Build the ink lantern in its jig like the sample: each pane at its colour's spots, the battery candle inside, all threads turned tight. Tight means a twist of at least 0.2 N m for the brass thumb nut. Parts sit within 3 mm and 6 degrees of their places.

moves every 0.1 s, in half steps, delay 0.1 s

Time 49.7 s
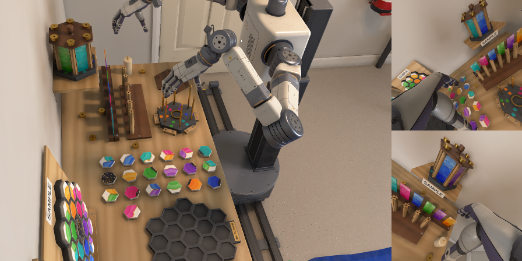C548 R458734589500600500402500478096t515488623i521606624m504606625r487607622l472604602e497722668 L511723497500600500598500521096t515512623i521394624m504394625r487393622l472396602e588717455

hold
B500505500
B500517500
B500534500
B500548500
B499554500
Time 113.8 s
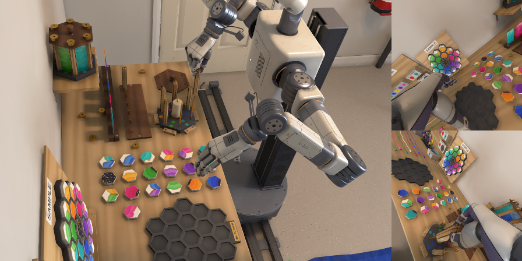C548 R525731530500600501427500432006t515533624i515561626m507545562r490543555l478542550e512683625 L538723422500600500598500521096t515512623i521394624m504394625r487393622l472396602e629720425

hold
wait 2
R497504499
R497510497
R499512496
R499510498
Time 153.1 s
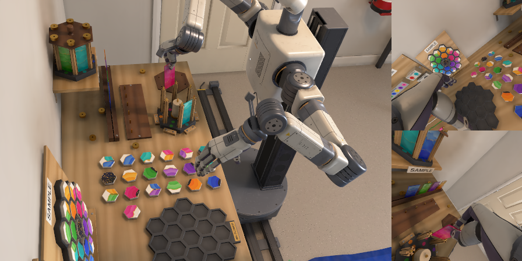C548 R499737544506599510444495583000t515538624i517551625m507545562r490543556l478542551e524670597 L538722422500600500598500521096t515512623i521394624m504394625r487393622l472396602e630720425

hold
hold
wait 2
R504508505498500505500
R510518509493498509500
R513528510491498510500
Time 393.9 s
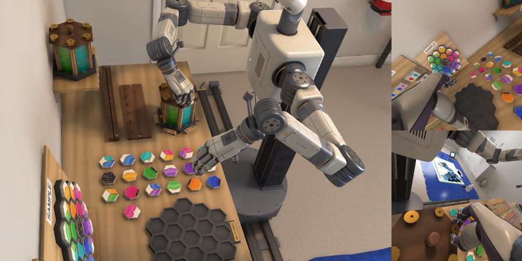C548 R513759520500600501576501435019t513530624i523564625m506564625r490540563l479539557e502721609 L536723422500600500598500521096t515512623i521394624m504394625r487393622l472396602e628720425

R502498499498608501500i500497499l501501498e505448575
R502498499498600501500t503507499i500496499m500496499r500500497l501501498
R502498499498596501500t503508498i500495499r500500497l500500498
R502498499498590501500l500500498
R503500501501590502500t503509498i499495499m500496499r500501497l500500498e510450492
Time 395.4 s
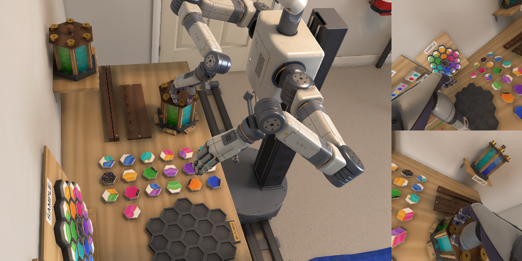C548 R513759520501600500404501529018t512530624i524563625m506563625r490542556l478542551e510699592 L536722422500600500598500521096t515512623i521394624m504394625r487393622l472396602e628720425

R499500498501552502500t501498500i500503500m500503500
R502500499501522502500t500496500i500505500m500505500
Rt501493500i500507500m500507500r500500503l501499502
Rt502495500r500499504l501498503
Rl501499505
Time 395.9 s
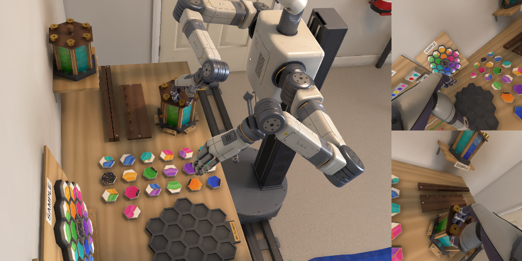C548 R513759520500600500418500558030t513524624i524570625m507570625r491541558l478540552e512701584 L537722422500600500598500521096t515512623i521394624m504394625r487393622l472396602e628720425

Rt501499500r499499506
R500500500500492500500l500500502
R500500500500470500500r499501503l500500502e496486519
R498500501500444500500r500500502
R498500501500418500500r500500502l500500502
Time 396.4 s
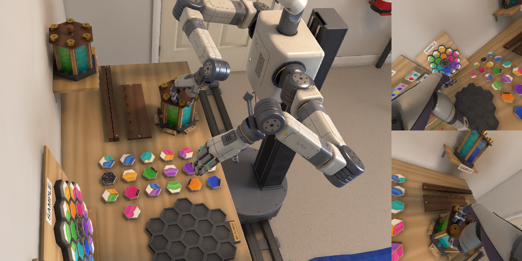C548 R513759519500600500411500546034t515522624i524572625m507572625r490540565l479539557e512700585 L536723422500600500598500521096t515512623i521394624m504394625r487393622l472396602e628720425

R499500503500402500500
R501500502500392500500e476494593
R501500502500392500500l501500501
R500500500500392500500
R500500500499392498500
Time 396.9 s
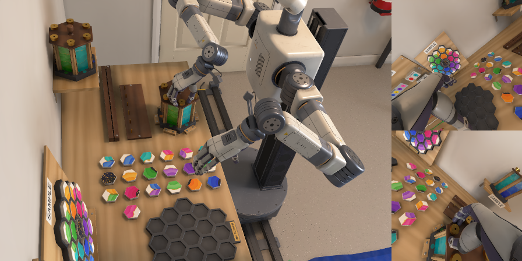C548 R513759520500600501407500464034t515522624i524572625m507572625r490540566l479539559e507698603 L536722422500600500598500521096t515512623i521394624m504394625r487393622l472396602e628720425

R498500501499392498500e487534593
R498500501499394498500
R498500501497402499500e497524559
R500500500499406498500
R499500498499410498500
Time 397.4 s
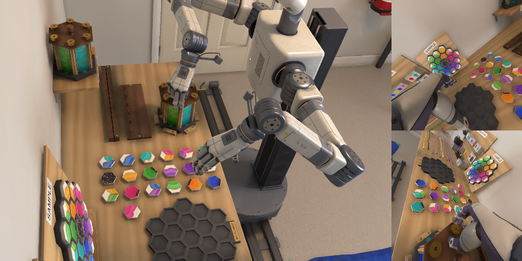C548 R513759520500600501469500405034t515522624i524572625m507572625r490540567l479539559e504706623 L536722422500600500598500521096t515512623i521394624m504394625r487393622l472396602e628720425

R499500498499410498500e490570495
R497502499499406498500t501503500i500498500m500498500e489582478
R498502501500398500500t501513497i499494499m500494498r500501498l500500498
R500500500498402501500t501505499i499497499m500497499r500500499l500499500
R502500499498418501500t501515497i499493499m499492498r500500497l500500498
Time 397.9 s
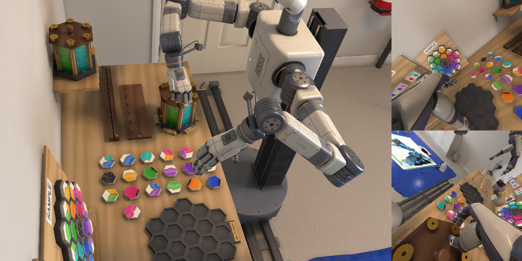C548 R513759520500600501548500412025t515529623i523568625m507568624r490540566l479539559e502720621 L536722422500600500598500521096t515512623i521394624m504394625r487393622l472396602e628720425

R501500497500444500500t500500501i500500501m500500501r500500501l500500501
R499500498500472500500t500509498i500496499m500496499r500501498l500501499
Rt497494501i501504501m500504502r500500502l500500502
Rt497494501m500503501r500500501
Rt497497501i501493501m500502501
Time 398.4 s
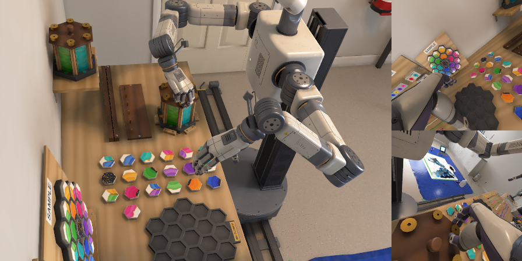C548 R513758520501600500574499432023t517528624i523566625m506567625r490540565l478539559e502725613 L536722423500600500598500521096t515512623i521394624m504394625r487393622l472396602e628720425

R499502498501500502500t500511497i499495499m500495498r500500499l500500499
R500500500t502525493i498490497m500488496r500500497l501500497
Rt504533488i498488495m499484494
R502498499500518500500t504530489i498487495r500500497l501501497
R502498499500546500500t504528489i498486495r500500497
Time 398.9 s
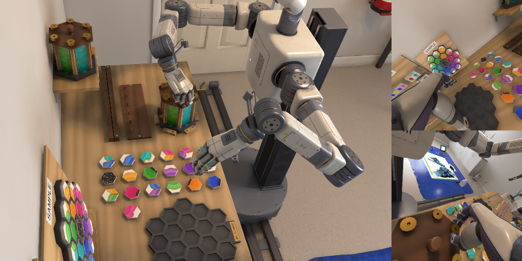C548 R513759520500600500573500432017t514531624i524563625m506563624r490540563l479539557e502725613 L536723422500600500598500521096t515512623i521394624m504394625r487393622l472396602e628720425

R502498499501570502500l501500498e499474554
R502498499500580500500r500500497l500500498
R501498497500582500500l500500498
R501500497498582501500e506448536
R499498498498566501500t508528489m500488495r500501497l500501498
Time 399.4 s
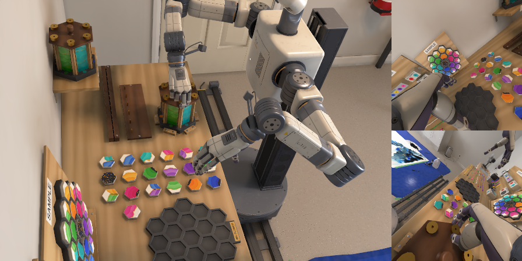C548 R513759520500600501522501403016t511531624i523562624m505563624r490540560l479540554e502720623 L536722422500600500598500521096t515512623i521394624m504394625r487393622l472396602e628720425

R499498498498538501500
Rt511528489i498488496l500501498
hold
Ri498489496m499487494r499501499l500501499
R499498498502504499500
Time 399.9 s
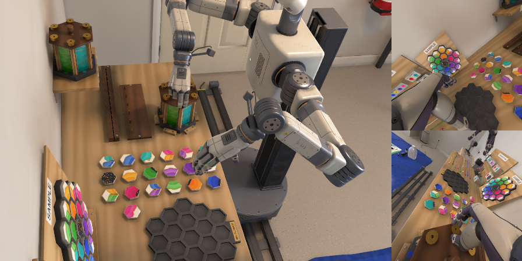C548 R513759520500600500499500400016t511531624i524561624m506563624r490541557l478541551e503713626 L536722422500600500598500521096t515512623i521394624m504394625r487393622l472396602e628720425

R499500498502528499500
R499500498500548500500t511529488r500502499
R499498498500542500500
R497498499500520500500
hold
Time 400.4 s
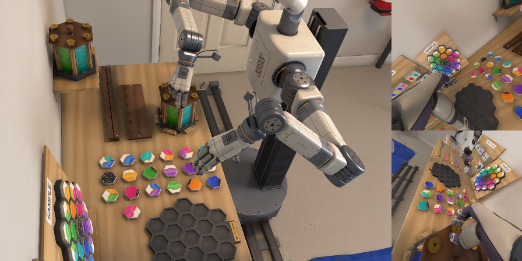C548 R514759520500600500476500403015t516532624i523560624m505564624r490543556l478542551e503710625 L537722422500600500598500521096t515512623i521394624m504394625r487393622l472396602e628720425

Rt505527489i498491497m500485494
hold
Rt502514495i499495498m500492497
Rt501500500i501500500m500499500
Rt500498500i500502500m500502500
Rt500496500i500504500m500504500
Rt500494500i500506500m500506500r500499502l500499501
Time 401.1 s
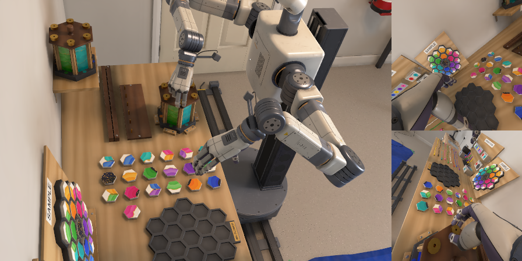C548 R514759520500600500475500403019t516529624i524561624m505565625r490543556l478542551e503710625 L537722422500600500598500521096t515512623i521394624m504394625r487393622l472396602e628720425

Rt499494500i500508500m501505500r500497503l500500503
Ri500505501m501502501r500499505l500499503
R500502500t499499500r500499503l501498506
Rr500501505
Rr500499505l500500503
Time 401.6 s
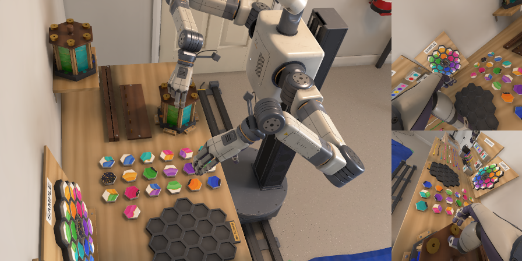C548 R513758520500600500475500403032t516523624i523570625m506570625r490541560l478541555e503710625 L536723422500600500598500521096t515512623i521394624m504394625r487393622l472396602e628720425

R500490500t500499500i500502500m500502500r500499505l500500502
R500472500
R494464502500480500500
R486472503502448499500l501500501
R477482507500424500500
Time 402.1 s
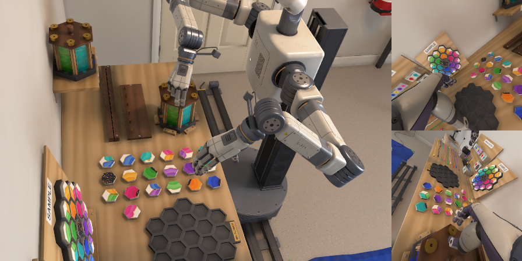C548 R513754520500600500479500402034t515523624i523571625m506572626r490540566l478540559e504708625 L537722422500600500598500521096t515512623i521394624m504394625r487393622l472396602e628720425

R469490508500410500500
R468494510500404500500
R466498511500398500500l500499500
R465500514500392500500
R463504514500388500500
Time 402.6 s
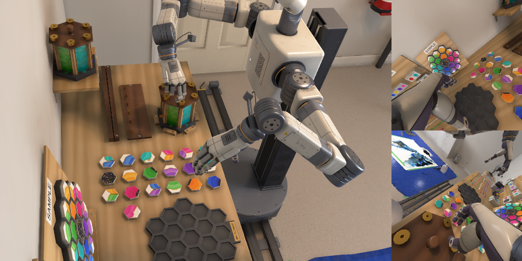C548 R506752522500600501550501413034t515523624i523572625m506572626r490540566l479539559e502720620 L536722422500600500598500521096t515512623i521394624m504394625r487393622l472396602e628720425

R464506512500392500500
R471516509500410500500
R483526506500434500500e512490437
R493532505501464502500e506490470
R497528503501484504500t500502500i500497500m500496500
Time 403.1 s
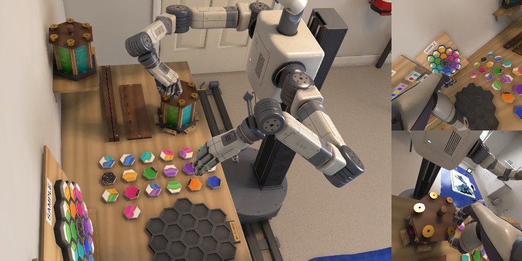C548 R499755525501600500597499477034t515523624i523572625m506572626r490540566l479539559e504723599 L536723422500600500598500521096t515512623i521394624m504394625r487393622l472396602e628720425

R500520500501496502500t500504500i500495500m500494500
hold
Rt500503501i500495500m500494500
R500500500t500503501i500495500
Rt500504500
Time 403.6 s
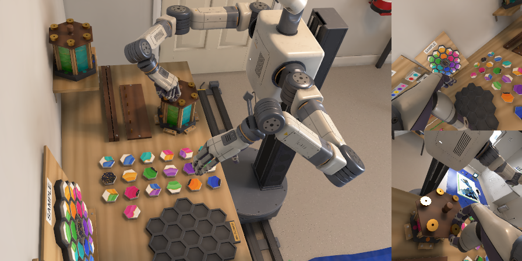C548 R498759525500600500599500483025t515526624i523566625m506566626r490540566l479539559e504723598 L536723422500600500598500521096t515512623i521394624m504394625r487393622l472396602e628720425

Rt500502499i500499500m500498499
Rt500505498i500498499m500497498r500500499l500501499
Rt501508498i500497499m500495498r500500497l501500497
R498500501
Rt500508498i499496499m500494498r500500497l501501497
Rr500500497l501501497
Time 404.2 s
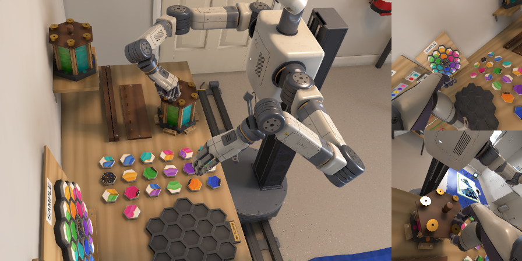C548 R498759525500600500599500483019t515530624i524563625m506564625r490540564l479539557e504723598 L536723422500600500598500521096t515512623i521394624m504394625r487393622l472396602e628720425

Ri499495499
Rr500500497l500500498
R500500500500510500500t501508498r500500497l500500498
R500500500500532500500l500500498
R498500501500560500500t501506499i499497499r500501497l500501498
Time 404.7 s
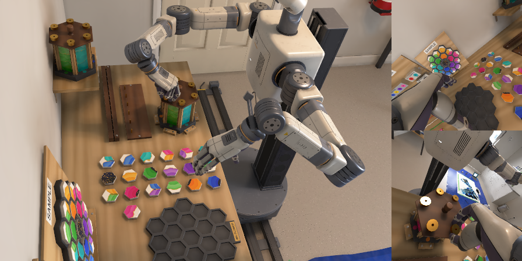C548 R498759525500600500598500482018t515530624i524563625m506563625r490540560l479540554e504723598 L537723422500600500598500521096t515512623i521394624m504394625r487393622l472396602e628720425

R498500501500586500500t501505499m500496499e487504589
R498500501500606500500t501506499m500495499
R498500501500614500500t501507498i499496498m500495498r499502499l500501499
R498500501498614501500t501508498i499495499m500494498e502476600
R498500501498608501500e508452581 Le500500500
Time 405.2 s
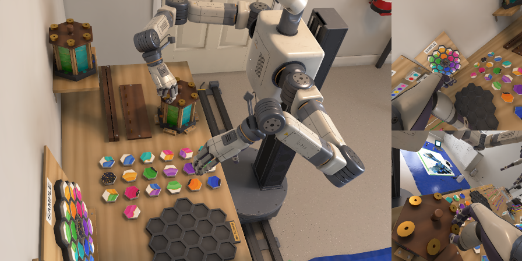C548 R498759525500600501561501421019t516530624i524563625m506563626r490541557l479541551e502723618 L537722422500600500598500521096t515512623i521394624m504394625r487393622l472396602e628720425

R498500501498604501500t500508498i499495499r500501499e510434560
R498500501500598500500
R498500501500594500500
R501500502500594500500e507456495
R501500502500598500500t500505499i500497499m500496499e500484477
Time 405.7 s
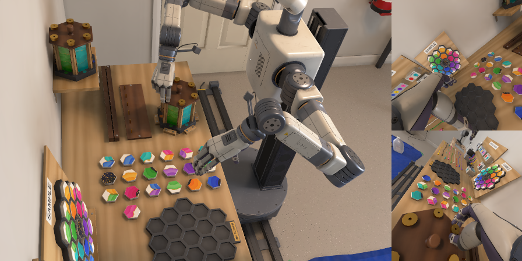C548 R498759525500600501480501402018t516530624i524563625m506563625r490543556l478542551e504710631 L537722422500600500598500521096t515512623i521394624m504394625r487393622l472396602e628720425

R498500501500602500500t500506499i499496499m500495498
R498500501500608500500
R500500500500614500500
R500500500500616500500t500506499m499496499
R500500500501616502500r500500501l500500501e516466391
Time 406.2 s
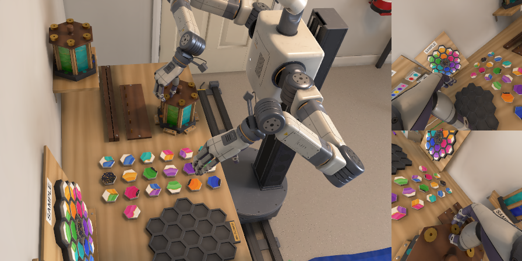C548 R498759525501600500411501454019t515529624i524563625m507563625r490543556l478542551e504704619 L537722422500600500598500521096t515512623i521394624m504394625r487393622l472396602e628720425

R498500501503616501500i500497499
R500500500502616499500t501506498m500497499e530468394
R500500500500616500500r500500501e531482402
R500500500501616502500t503506498l501499501
R500500500500616500500t503508498i499497499m500497498e522516425
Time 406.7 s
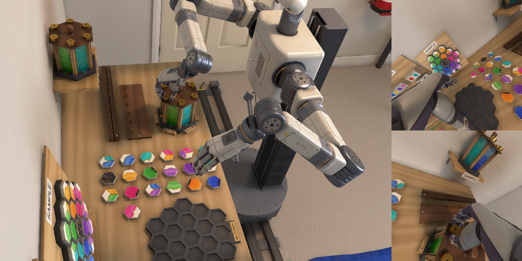C548 R498759525500600500413500549019t514529624i524563625m506562625r490543557l478542552e510698594 L536723422500600500598500521096t515512623i521394624m504394625r487393622l472396602e628720425

R500500500500608500500t502506499i499498499m500498499e529498435
R498500501500590500500t500501500i500499500m500499500l500501499e529484448
R498498501500566500500t500498500i500501500m500502500e523484465
R498500501500536500500t500496500i500504500m500504500
R500500500t500493500i500507500m500509500l500500501
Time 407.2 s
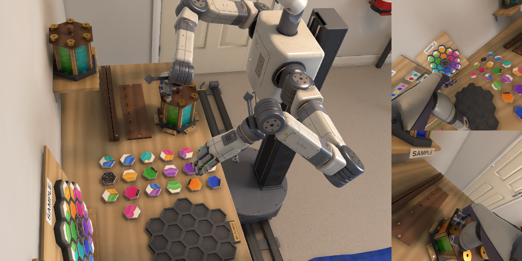C548 R498759525500600500478500598020t514528624i524563625m506563626r490542558l478542552e516698579 L537723422500600500598500521096t515512623i521394624m504394625r487393622l472396602e628720425

Rt500493500i500508500m500509500r500498503l500500503
Rt500497500i500505500m500506500r500498504l501498505
Rt501500500m500502500r500499503l500499503
Rr500500502l501497504
Rr500500502
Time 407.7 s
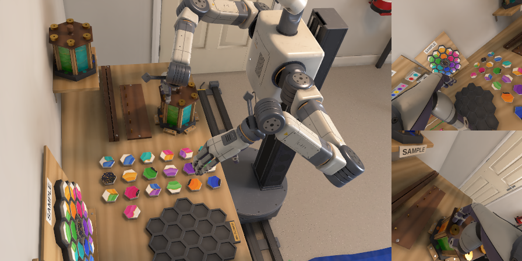C548 R498759525500600500483500599035t515522624i524571625m506572625r490541561l478540556e516698578 L536722422500600500598500521096t515512623i521394624m504394625r487393622l472396602e628720425

R500500500500482500500l501499503
R500500500500456500500r500500502e488502520
R503500501500424500500r500500502e478504538
R503502501499400498500r500500502l500500501e470510556
R500500500500386500500r500500502e470502572
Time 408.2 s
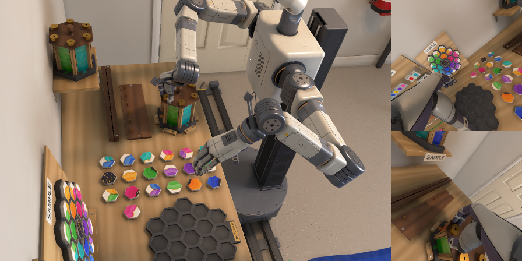C548 R498759525500600500449500586035t515522624i524571625m506572625r490541564l479539559e514698582 L537723422500600500598500521096t515512623i521394624m504394625r487393622l472396602e628720425

R500500500500382500500e477484580
R500500500500382500500
R501500502500382500500
R500500500500380500500
R500500500499380498500
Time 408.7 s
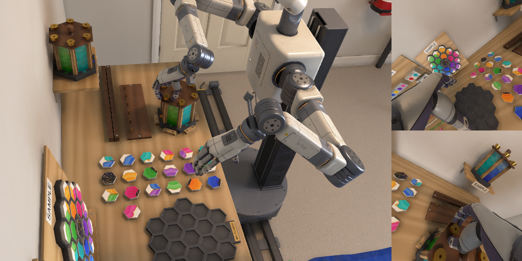C548 R498759525500600500401500513034t515522624i524571625m506572625r490541566l479539560e508696602 L537723422500600500598500521096t515512623i521394624m504394625r487393622l472396602e628720425

R498500501499382498500e486530608
R499500503499384498500
R498500501498390501500
R500502500497400499500e497538559
R497500499499406498500
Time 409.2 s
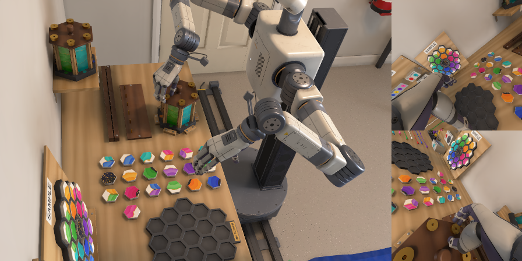C548 R499759525499600501443500418034t515522624i524571625m506572625r490541566l479539560e505703626 L537722422500600500598500521096t515512623i521394624m504394625r487393622l472396602e628720425

R497500499499410498500
R497500499499410498500
R497502499499408498500e488592479
R500502500500398500500e488600451
R500504500500388500500
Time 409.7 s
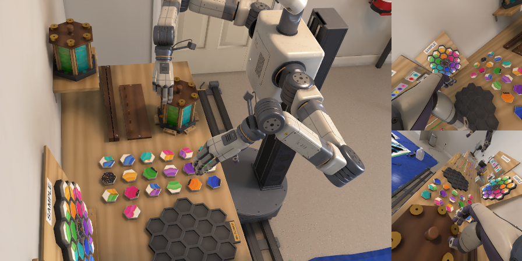C548 R498758525500600500517500402034t515522624i524571625m506572625r490541566l479539560e503716629 L537722422500600500598500521096t515512623i521394624m504394625r487393622l472396602e628720425

R500500500500382500500e496528405
R502500499500380500500t500505500i500496500e500496395
R502500499500378500500 Le502498499
R499500498500386500500i500496500
R499500498500404500500t499504500i500496500e520476402
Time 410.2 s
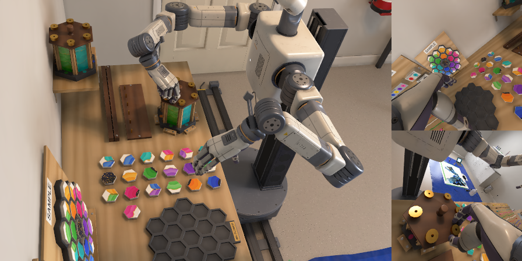C548 R498758525501600500593499462029t515526624i524568625m506572625r490541566l479539560e503725607 L536722422500600500598500521096t515512623i521394624m504394625r487393622l472396602e628721425

R500502500501436502500t500504500i500496500
R498500501501490504500t499499500i500496500
R498502501503544503500t499503499i499500500m500498499
R498502501503586501500t499507498i499499499m500496499r500500498l500501498e480510587
R499500503501608502500t500510497i499498499m500495498r500500497l501500497
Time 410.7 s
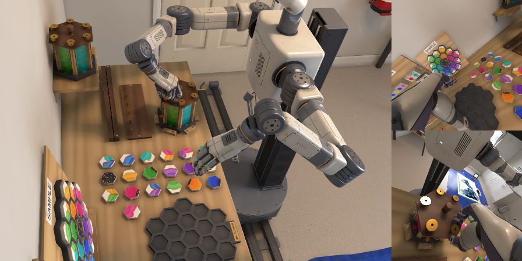C548 R498759525500600500597500477026t515527624i524564625m506571625r490541566l479539560e504723597 L536723422500600500598500521096t515512623i521394624m504394625r487393622l472396602e628720425

R499500503501618502500t501506499i500499500m500497500e487500623
R501500502498618501500t502506499i500497500m500498500r500500497l501500497
R502498499498616501500t503506499i500495499m500498500r500500497e503470602
R502500499498610501500t503507499i499494499l500500498 Le498502501
R502500499498604501500m500498499r500500497l500500498e510438554
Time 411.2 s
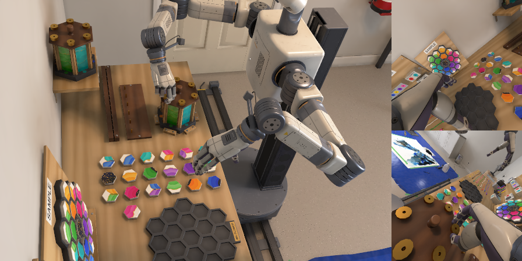C548 R498759525500600501536501407020t513530624i524564625m506566624r490540561l479539555e502722623 L536722422500600500598500521096t515512623i521394624m504394625r487393622l472396602e628720425

R502500499498596501500t503508499m500498500l500500498
R499500498500594500500t503508498i499494498m500498500r500501497l500501498
R501500497500592500500t503508498i499493498l500501498e505462496
R501500497500592500500t503509498e500482477
R499500498500600500500r499501498l500501499
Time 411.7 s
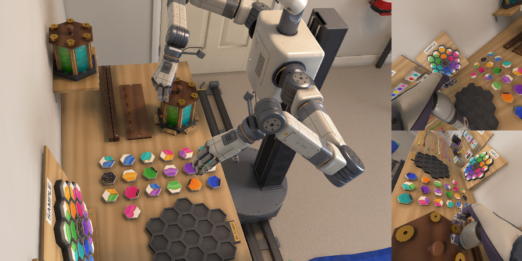C548 R498759525500600500457501410018t513531624i524564625m506565624r490541558l479540552e504708631 L537722422500600500598500521096t515512623i521394624m504394625r487393622l472396602e628720425

R499500498500606500500
R499500498501614502500
R499500498501618502500e509466396
R497500499503622501500
R497500499502622499500e520480385
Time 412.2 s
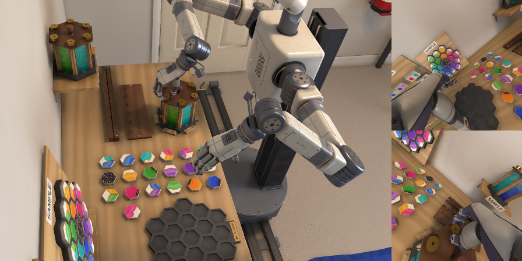C548 R498759525500600499402500481018t513530624i524563625m506564624r490542556l478541552e505702614 L537722422500600500598500521096t515512623i521394624m504394625r487393622l472396602e628720425

R497500499502620499500e528476390
R498500501502620499500t505510498r500501499l500501499
R498500501502622499500e526510411
R498500501502622499500t504509498i499495499e527510421
R498500501502606499500t501504499i500498499e530492435
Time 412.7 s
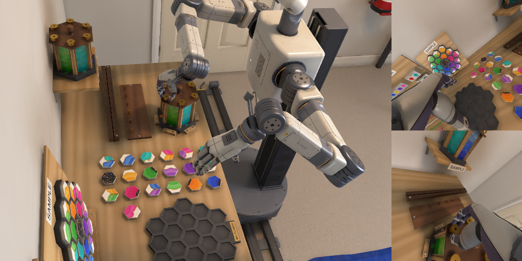C548 R498759525500600499432501574019t514530624i524563625m506564624r490543556l478542551e510700590 L537722422500600500598500521096t515512623i521394624m504394625r487393622l472396602e628720425

R499500503502586499500t499500500i500501500m500501500r500499501l500499501e530482450
R501500502502554499500t500497500i500503500m500503500
R501500502501526497500t501496500i500505500m500505500
Rt502492500i500507500m500506501r500499502l501499502
R500500500t503493500r500499506l501499504
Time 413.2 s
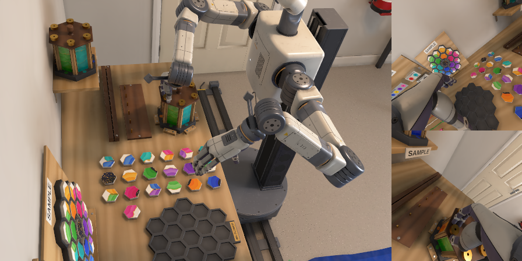C548 R498759525500600500478500597026t512526625i524567625m506568624r490541557l478541552e516698579 L536723422500600500598500521096t515512623i521394624m504394625r487393622l472396602e628720425

Rt502496500l501499503
Rl501499506
Rt500501500r500500502
Rt500501500r500500502
Rr500500502
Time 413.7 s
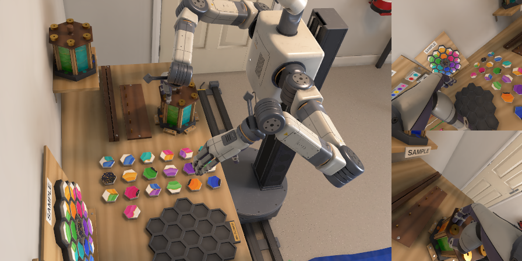C548 R498759525500600500478500598035t515521625i524571625m506571625r490540563l479539558e516698579 L536722422500600500598500521096t515512623i521394624m504394625r487393622l472396602e628720425

R502500499r500500502
Rm500501500r500500502
hold
hold
R500500500500476500500
R500502500500448500500e486502525
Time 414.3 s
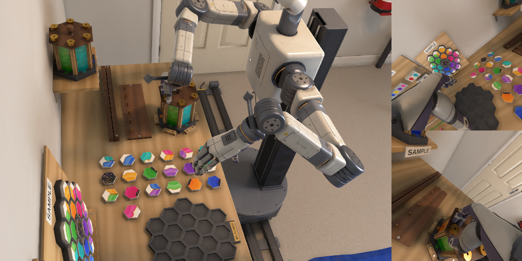C548 R499759525500600500477500597035t515522625i524571625m506572625r490540566l479539559e516698579 L536722422500600500598500521096t515512623i521394624m504394625r487393622l472396602e628720425

R500500500500416500500e478500547
R498500501500396500500
R498500501500382500500e474488577
R500500500500382500500
R501500502500382500500
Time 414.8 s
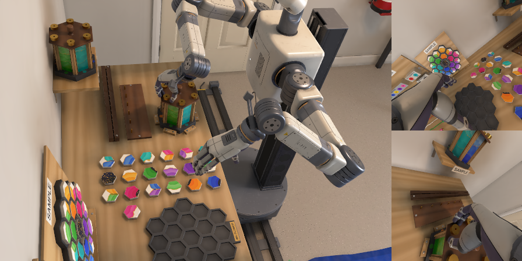C548 R498759525500600500414500551035t515522625i524571625m506572625r490540566l479539559e511697590 L537722422500600500598500521096t515512623i521394624m504394625r487393622l472396602e628720425

R501500502500382500500
R501500502499382498500
R500500500499384498500
R498500501499386498500
R498502501498388501500e494538590
